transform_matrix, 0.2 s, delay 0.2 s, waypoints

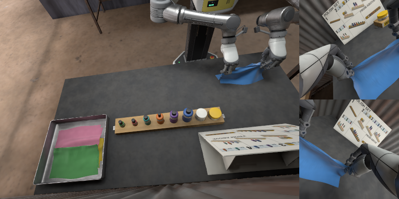R 658 -102 95, 2 0 -100, 100 0 2, 0, tips 17 42 134, 25 57 135, 6 59 136, -11 51 132. L 666 89 94, 3 0 -100, -100 0 -3, 0, tips 16 -34 134, 24 -49 134, 8 -52 136, -11 -51 132. Base. Camera 1161 -485 759, -50 -7 -86, 8 99 -12
right matrix: 0.002 1.000 0.022 0.658 1.000 -0.002 0.003 -0.102 0.004 0.022 -1.000 0.095; gripper: 0.000; thumb: 0.017 0.042 0.134; index: 0.025 0.057 0.135; middle: 0.006 0.059 0.136; ring: -0.011 0.051 0.132
left matrix: -0.004 -1.000 0.026 0.666 -1.000 0.004 -0.003 0.089 0.003 -0.026 -1.000 0.094; gripper: 0.000; thumb: 0.016 -0.034 0.134; index: 0.024 -0.049 0.134; middle: 0.008 -0.052 0.136; ring: -0.011 -0.051 0.132
base: 0.000 0.000 0.000

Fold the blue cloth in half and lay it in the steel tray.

right matrix: 0.002 0.999 0.038 0.658 1.000 -0.003 0.003 -0.102 0.003 0.038 -0.999 0.115; thumb: 0.019 0.058 0.128; index: 0.023 0.048 0.132; middle: 0.006 0.053 0.133
left matrix: -0.004 -1.000 0.022 0.666 -1.000 0.004 -0.003 0.089 0.003 -0.022 -1.000 0.114; thumb: 0.018 -0.053 0.129; index: 0.022 -0.043 0.131; middle: 0.006 -0.046 0.133
base: 0.000 0.001 0.000
